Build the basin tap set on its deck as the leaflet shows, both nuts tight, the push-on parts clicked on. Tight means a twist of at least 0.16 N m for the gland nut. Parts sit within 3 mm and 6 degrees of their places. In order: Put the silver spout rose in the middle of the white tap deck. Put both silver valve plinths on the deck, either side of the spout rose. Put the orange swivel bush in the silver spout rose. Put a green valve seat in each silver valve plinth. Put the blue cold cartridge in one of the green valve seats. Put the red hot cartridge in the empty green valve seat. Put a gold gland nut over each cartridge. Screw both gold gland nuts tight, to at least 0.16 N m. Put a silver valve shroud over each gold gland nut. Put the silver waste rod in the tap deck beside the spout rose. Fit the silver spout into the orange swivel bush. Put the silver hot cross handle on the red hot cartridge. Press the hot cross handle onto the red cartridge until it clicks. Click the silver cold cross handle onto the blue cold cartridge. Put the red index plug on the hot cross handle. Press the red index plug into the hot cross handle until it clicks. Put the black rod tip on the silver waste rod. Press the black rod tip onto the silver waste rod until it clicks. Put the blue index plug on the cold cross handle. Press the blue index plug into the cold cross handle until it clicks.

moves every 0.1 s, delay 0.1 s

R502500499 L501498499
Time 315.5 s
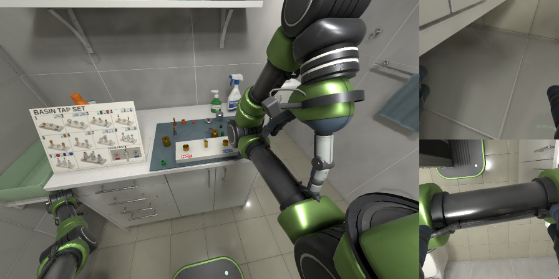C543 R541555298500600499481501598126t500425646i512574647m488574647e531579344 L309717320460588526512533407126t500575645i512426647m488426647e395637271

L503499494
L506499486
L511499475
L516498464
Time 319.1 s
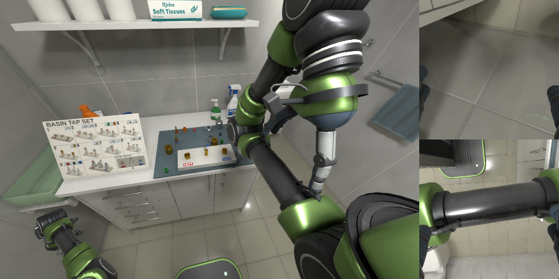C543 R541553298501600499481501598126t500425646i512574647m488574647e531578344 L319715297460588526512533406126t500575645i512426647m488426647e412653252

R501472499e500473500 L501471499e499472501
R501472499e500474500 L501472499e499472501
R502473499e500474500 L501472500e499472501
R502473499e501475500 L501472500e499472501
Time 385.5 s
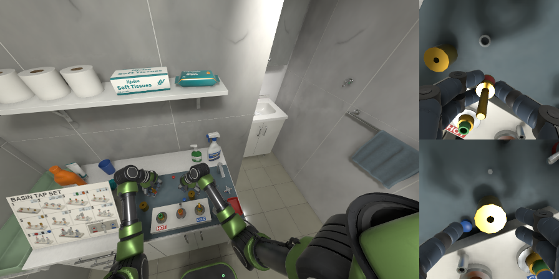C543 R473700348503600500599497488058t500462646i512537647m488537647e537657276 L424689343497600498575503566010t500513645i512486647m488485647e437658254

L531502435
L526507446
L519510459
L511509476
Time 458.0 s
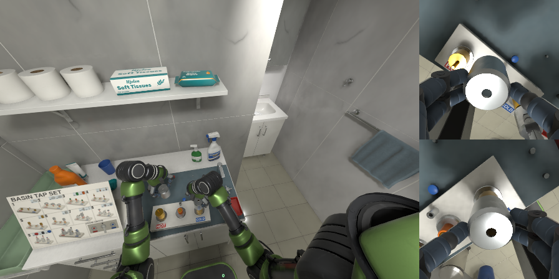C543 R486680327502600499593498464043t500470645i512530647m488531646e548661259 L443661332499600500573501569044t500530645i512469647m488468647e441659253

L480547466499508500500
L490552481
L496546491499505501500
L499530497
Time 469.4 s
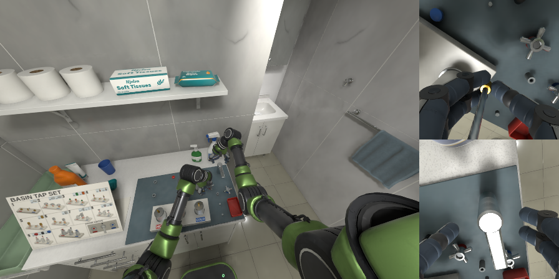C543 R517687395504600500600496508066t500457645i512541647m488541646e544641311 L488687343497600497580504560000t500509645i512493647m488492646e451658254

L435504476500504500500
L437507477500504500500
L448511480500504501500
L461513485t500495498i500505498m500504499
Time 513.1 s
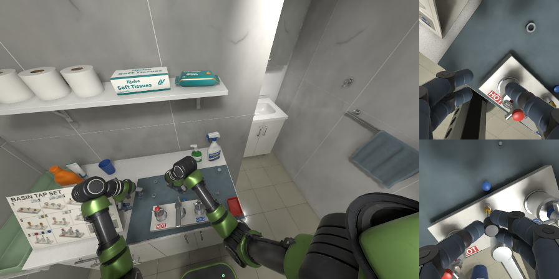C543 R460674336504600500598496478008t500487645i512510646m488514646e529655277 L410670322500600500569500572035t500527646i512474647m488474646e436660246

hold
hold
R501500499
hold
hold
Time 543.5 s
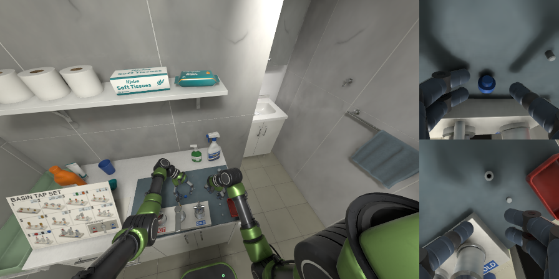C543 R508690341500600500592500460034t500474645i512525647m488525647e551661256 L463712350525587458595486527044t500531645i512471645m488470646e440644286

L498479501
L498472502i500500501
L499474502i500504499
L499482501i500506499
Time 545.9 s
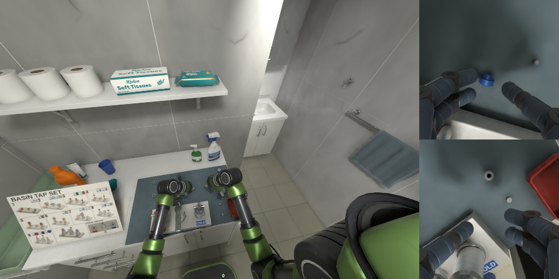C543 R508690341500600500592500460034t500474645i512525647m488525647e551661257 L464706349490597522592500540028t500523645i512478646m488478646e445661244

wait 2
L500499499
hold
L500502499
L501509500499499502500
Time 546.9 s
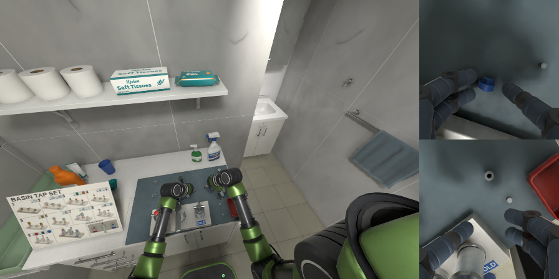C543 R508690341500600500592500460034t500474645i512525647m488525647e551661256 L464712349486596522591503541028t500523645i512478646m488478646e446661243

L500504499500500500500
L500501499
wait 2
Lt500496500i500505500m500505500
hold
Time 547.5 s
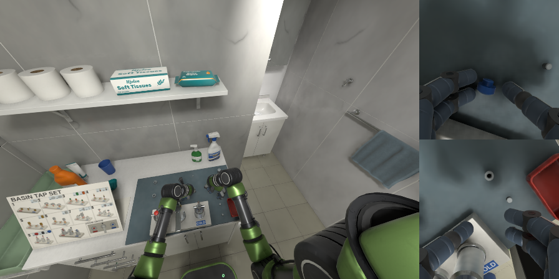C543 R508690341500600500592500460034t500474645i512525647m488525647e551661256 L464713349486597522591504541028t500523645i512478646m488478646e446661243

Lt500496500
Lt500496500i500505500m500505500
Lt500496500i500505500m500505500
Lt500496500i500505500m500505500
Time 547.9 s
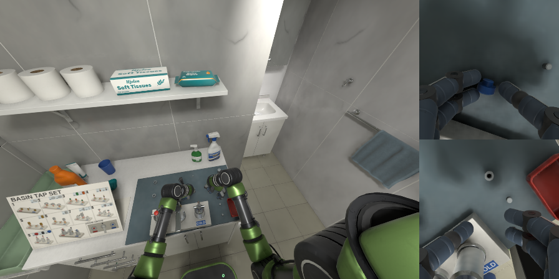C543 R508690341500600500592500460034t500474645i512525647m488525647e551661256 L464713349486597522591504541017t500518645i512484647m488484647e446661243

Lt500496500i500505500m500505500
Lt500501500i500505500m500500499
Li500505500
Li500505500
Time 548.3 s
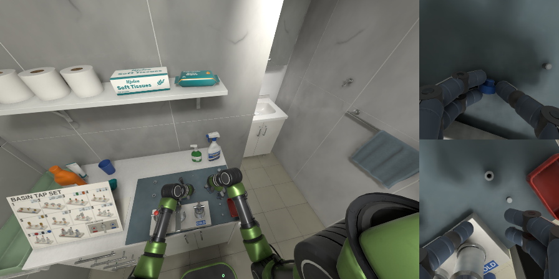C543 R508690341500600500592500460034t500474645i512525647m488525647e551661256 L464713349486597522591504541012t500517646i512489647m488486647e446661243

Lt500496499i500501499m500503500
Lt500492497i500502498m500505499
Lt500493498
Lt500496499i500502499m500503499
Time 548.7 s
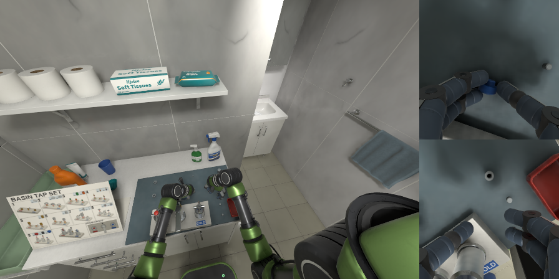C543 R508690341500600500592500460034t500474645i512525647m488525647e551661256 L464713349486597522591504541010t500515645i512490646m488487646e446661243

Lt500497499i500504498m500503499
Lt500496499i500505498m500503499
hold
hold
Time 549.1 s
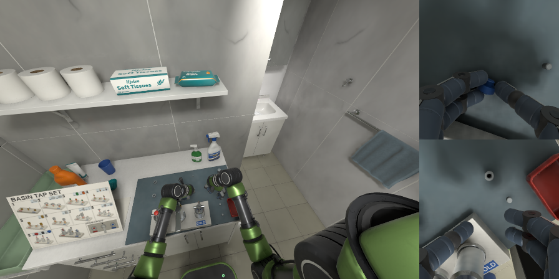C543 R508690341500600500592500460034t500474645i512525647m488525647e551661256 L464713349486597522591504541009t500515645i512490646m488488646e446661243

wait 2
L500497499499500500500
L500492499498501499500
L500489500494501498500
L499490502487502496500
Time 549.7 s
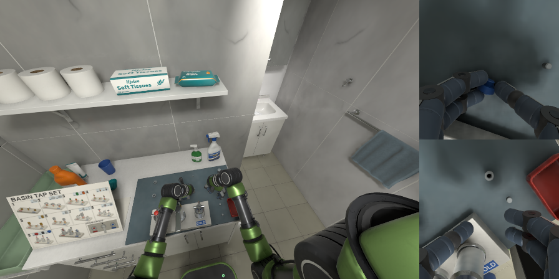C543 R508690341500600500592500460034t500474645i512525647m488525647e551661256 L464712349486597521591504541009t500515645i512490646m488488646e446661244

L499493504481503494500
L498495505477504493500
L498497505476504493500
L498497505475504494500
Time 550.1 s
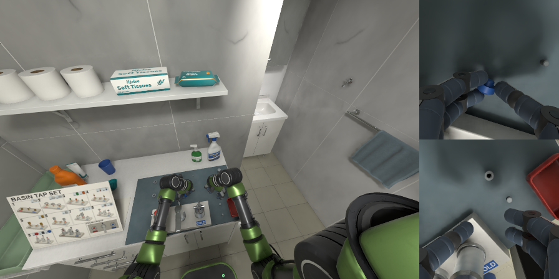C543 R508690341500600500592500460034t500474645i512525647m488525647e551661257 L464710350493600502593506537009t500515645i512490646m488488646e446658258

L498498505475504494500
L498498505475504495500
L498500504478504495500
L499502503482503496500
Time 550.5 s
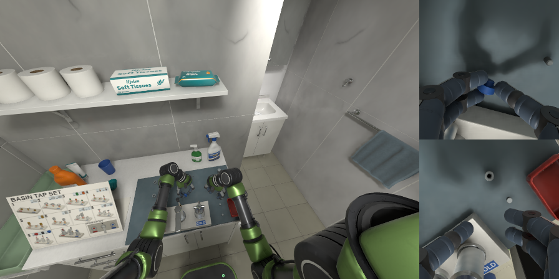C543 R508690341500600500592500460034t500474645i512525647m488525647e551661256 L464710351499597475595509531009t500515645i512490646m488488646e445651275

L499503501488502497500
L500502500
L500501499
hold
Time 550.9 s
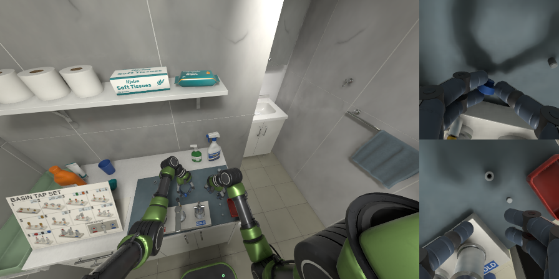C543 R508690340500600500592500460034t500474645i512525647m488525647e551661256 L464710351501593462596510527009t500515645i512490646m488488646e445647281

hold
hold
hold
L500502500499500500500
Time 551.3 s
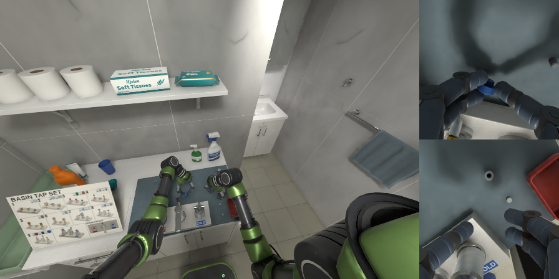C543 R508690341500600500592500460034t500474645i512525647m488525647e551661256 L464711351501592462596510527009t500515645i512490646m488488646e445647281

L500504499
L500506499
L500507499499500500500
L500507499
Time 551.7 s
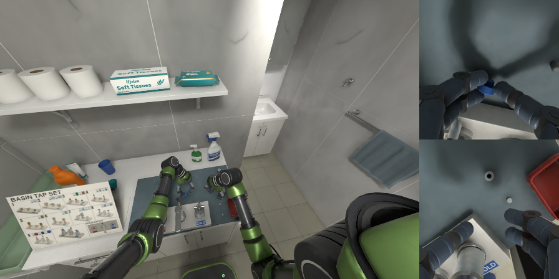C543 R508690340500600500592500460034t500474645i512525647m488525647e551661256 L464712351501592461596510527009t500515645i512490646m488488646e445646282

L500507499
hold
L500499499t500495498i500504499m500505498
hold
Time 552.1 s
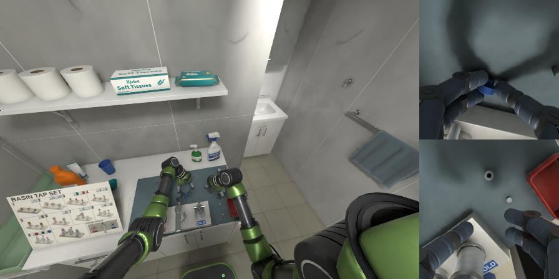C543 R508690341500600500592500460034t500474645i512525647m488525647e551661257 L463713352501592460596511527008t500515645i512490645m488488646e445646284

hold
Li500505499
hold
hold
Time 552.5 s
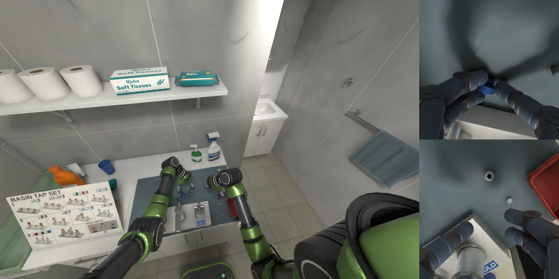C543 R508690341500600500592500460034t500474645i512525647m488525647e551661256 L464713351501592460596511527008t500514645i512490646m488489645e445646283

Lt500497499i500503499m500502499
L500500498t500499500i500500499m500501500
Lt500501500i500498500m500499500
Lt500503500i500497500m500497500
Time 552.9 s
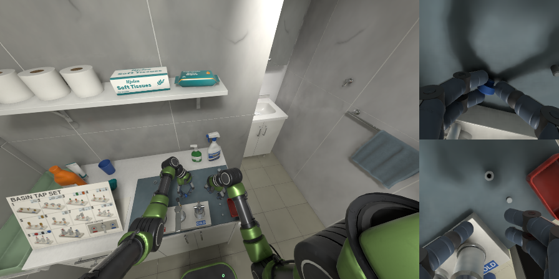C543 R508690340500600500592500460034t500474645i512525647m488525647e551661256 L464713351501592460596511527009t500515645i512490646m488488646e445646283

Lt500504500i500496501m500496500
Lt500506500i500490500m500493500
Lt500513500i500479500m500483500
Lt500511500i500478500m500482500
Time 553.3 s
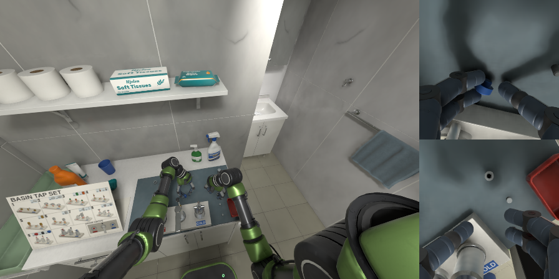C543 R508690340500600500592500460034t500474645i512525647m488525647e551661256 L464713351501592460596511527024t500522645i512482646m488480646e445646283

Li500480499m500484500
Lt500506501i500487500m500489500
L500496500
L500487500t500504501i500497500m500498500
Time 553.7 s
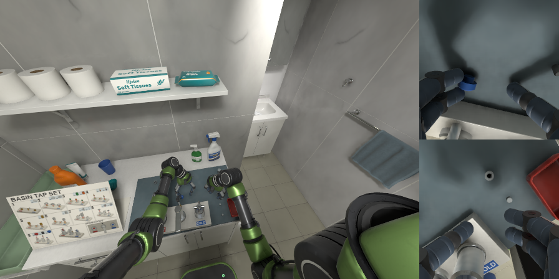C543 R508690341500600500592500460034t500474645i512525647m488525647e551661256 L464713351501592460596510527049t500529645i512462646m488464646e445646283

L500478502i500503501m500503501
L500472502t500499500i500508501m500507501
L500473502i500509501
Lm500505500
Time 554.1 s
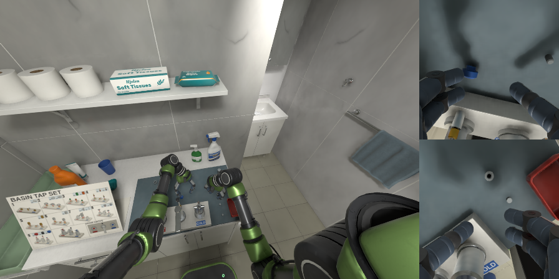C543 R508690340500600500592500460034t500474645i512525647m488525647e551661256 L463706352501592460596510527046t500531646i512467647m488468647e445646283

L500490500
hold
hold
hold
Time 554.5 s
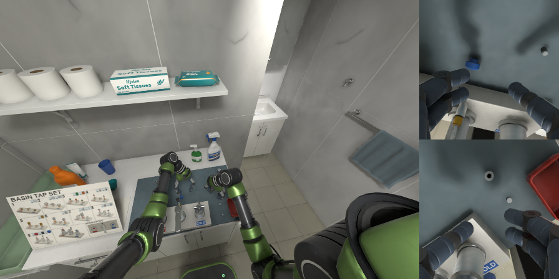C543 R508690340500600500592500460034t500474645i512525647m488525647e551661256 L463703352501592460596511527043t500530646i512471647m488470647e445646283

Rt500502500i500498500m500498500 L494491495502498501500t500502500i500498500m500498500
R499499499t500503499m500497499 L487482490504496501500t500509500i500491500m500492500
R491496500501496500500t500501500i500499500m500499500 L475472483506492501500
R481494500502491499500 L464467477508490501500
R466497502503485499500 L456465473509488501500m500497500
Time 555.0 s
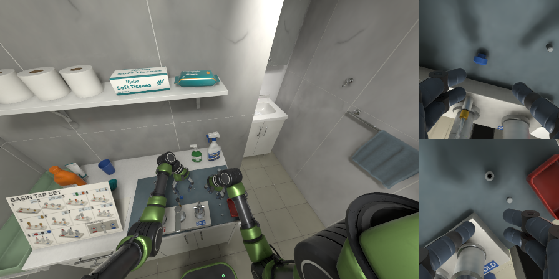C543 R507690341500600500592500461031t500476645i512524646m488523646e551661257 L459698349502593464594510532056t500538646i512464647m488464647e442650275

R455502504504480499500 L452465471510487501500
R448508505505477499500 L451466470510487502500
R445511506505476499500 L451467469510487502500
R445514505506476500500 L451469469510486503500
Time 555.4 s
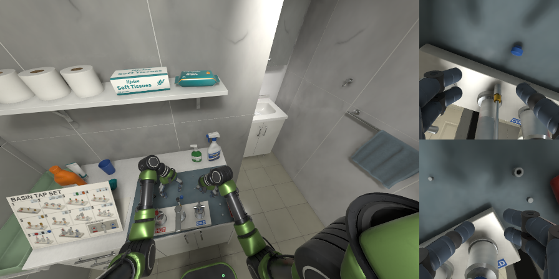C543 R493691342501600505598500482032t500475645i512524646m488524647e547660264 L444687341505597476588507546059t500539646i512462647m488463647e439656263

R445516505506476500500 L452470469510485504500
R446517505506476501500 L452471469509484504500
R446519505505475501500 L452472469509484505500
R447521505505475501500 L451473469509485505500
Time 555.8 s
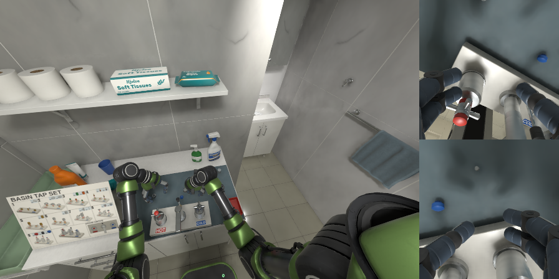C543 R478696344500599510600499505032t500475645i512524646m488524647e542659269 L431679333505599487581504559060t500539646i512462647m488463647e437658255

R449522505505476502500 L451475469509486505500
R458522504504480502500 L459482474507491505500
R469521503503485502500 L469489480505495504500
R482515501502491501500 L483495488
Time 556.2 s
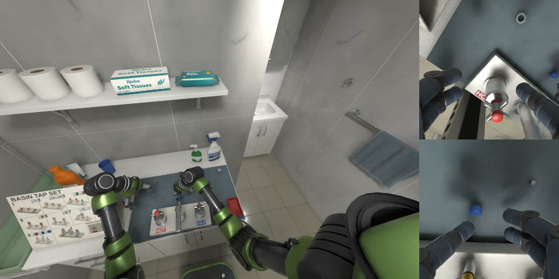C543 R460704347495599515594500533032t500475645i512524646m488524647e533656278 L414671323501600498570500572060t500539646i512462647m488463647e436660247

hold
hold
hold
L501499499
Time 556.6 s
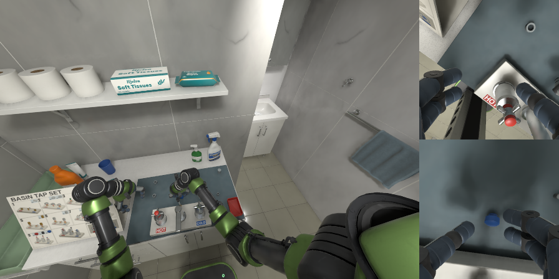C543 R457707347494599516592500538032t500475645i512524646m488524647e532655279 L410670322500600500569501572060t500539646i512462647m488463647e436660246

hold
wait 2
R502499499
hold
hold
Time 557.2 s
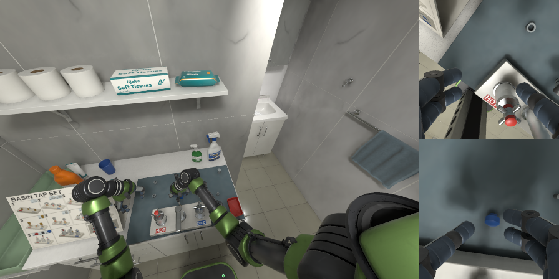C543 R457707347494599516592500538032t500475645i512524646m488524647e532655278 L410670322500600499569501572060t500539646i512462647m488463647e436660246

hold
hold
R502506499501499499500
R502512498502499497500
R502518497
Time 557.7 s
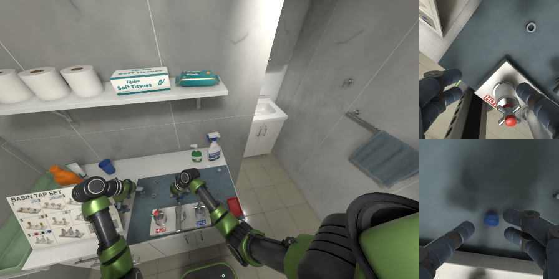C543 R457708347494598517592499539032t500475645i512524646m488524647e532655278 L410670322500600499569501572060t500539646i512462647m488463647e436660246

R501519498
R501514499
R501508499
hold
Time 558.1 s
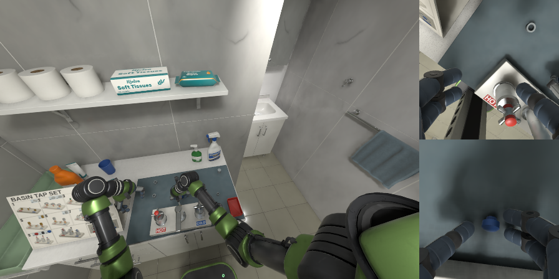C543 R457713347496598517592497539032t500475645i512524646m488524647e532655278 L410670322500600499569501572060t500539646i512462647m488463647e436660246

hold
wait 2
Rt500505500i500495500m500495500
hold
Rt500505500m500495500
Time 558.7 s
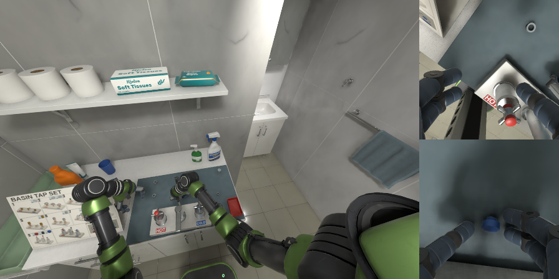C543 R457713347496598517592497539028t500477645i512522647m488522647e532655278 L410670322500600499569501572060t500539646i512462647m488463647e436660246

Rt500505500i500495500m500495500
Rt500505500i500495500m500495500
Rt500505500i500495500m500495500
Rt500505500i500495500m500495500
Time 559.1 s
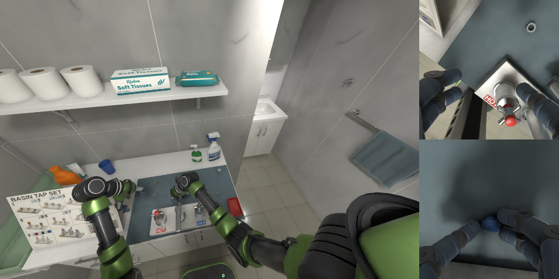C543 R457713347496598517592497539016t500483646i512516647m488516647e532655278 L410670322500600499569501572060t500539646i512462647m488463647e436660246

Rt500500499i500495500m500499500
Rt500499500i500495500
Rt500504498i500498499m500496498
Rt500509498i500498499m500494498
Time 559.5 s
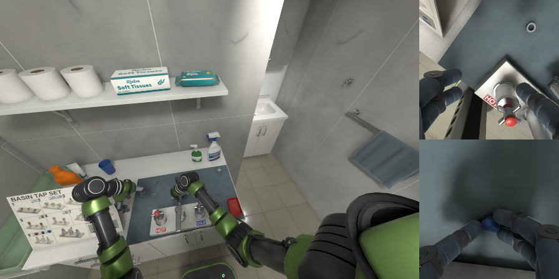C543 R457713347496598517592497539014t500483646i512513647m488516647e532656278 L410670322500600499569501572060t500539646i512462647m488463647e436660246

Rt500509497i500498498
Ri500497498
Rt500506498i500496498m500494498
Ri500495498m500493498
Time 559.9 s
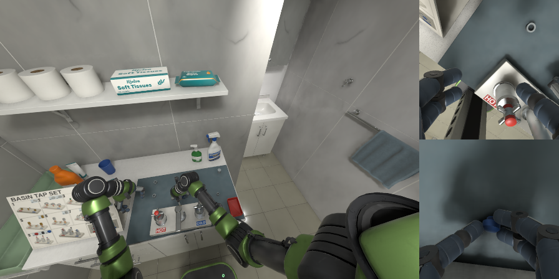C543 R457713347496598517592497539012t500486645i512513646m488515647e532655278 L410670322500600499569501572060t500539646i512462647m488463647e436660246

hold
Rt500506498
hold
Rt500507498
hold
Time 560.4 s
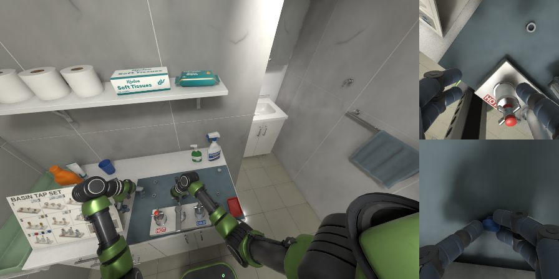C543 R457713347496598517592497539012t500485645i512513646m488515647e532655278 L410670322500600499569501572060t500539646i512462647m488463647e436660246

R502496499500501500500m500493497
R502489499499502500500t500507497
R507483500496505500500m500492497
R515480502492510500500i500495498
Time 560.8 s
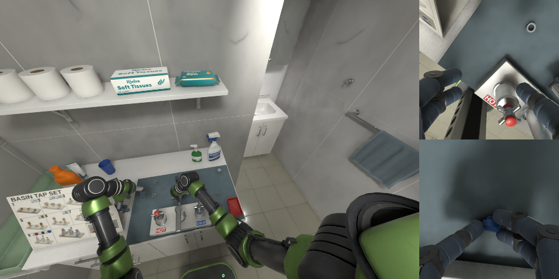C543 R458712346496598517592497538011t500486645i512513646m488515647e532656278 L410670322500600499569501572060t500539646i512462647m488463647e436660246

R523482504488514499500
R528485507485517500500t500508497
R531488509484518500500
R532490510484518501500
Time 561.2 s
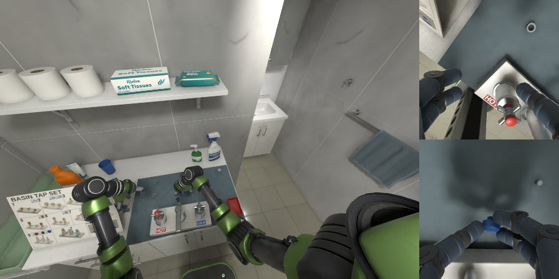C543 R464706348498600505597500524011t500486645i512513646m488515647e533655280 L410670322500600499569501572060t500539646i512462647m488463647e436660246

R532491510485518502500i500494498
R533492508485518503500
R533493506485518503500
R533494502485518504500
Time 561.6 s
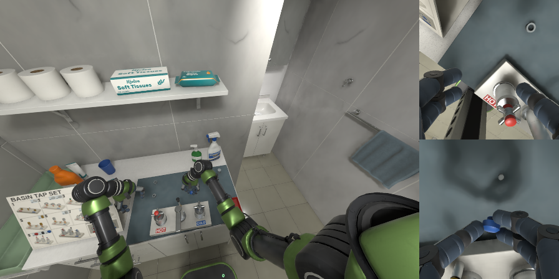C543 R475703351495599486600506501011t500486645i512513646m488515647e537655283 L410670321500600499569501572060t500539646i512462647m488463647e436660246

R531495498485518505500
R530495493486518506500
R528496487486518507500
R526496482487518507500
